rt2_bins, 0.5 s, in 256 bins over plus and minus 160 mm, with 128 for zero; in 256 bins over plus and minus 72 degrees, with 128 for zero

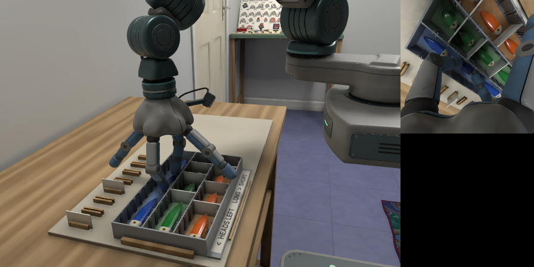R 466 272 41, -5 3 -100, 5 100 3, 33, tips 0 -26 158, 124 0 138, 0 26 158, -124 0 138. Base. Camera 235 796 370, 28 -88 -39, -96 -29 -4

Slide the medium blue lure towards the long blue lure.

0 131 132 133 128 128 126 199 128 127 128 128 128 128 128 129 128 128 128 128 128 128 128
